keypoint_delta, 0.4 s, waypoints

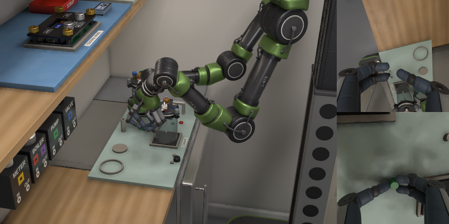R -102 1098 1815, 15 99 -3, 97 -15 -21, 9, tips 0 -13 129, 12 13 130, -12 13 130. L -66 870 1440, 0 100 0, -86 -1 52, 13, tips 0 16 129, 12 -15 131, -12 -15 130. Base. Camera 1117, 0 49 87, 100 0 0

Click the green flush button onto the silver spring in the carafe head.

R502472501510499499493501503t500504498i500498499m500498499 L500500500496500502504500498t500500500i500500500m500500500 B500500500
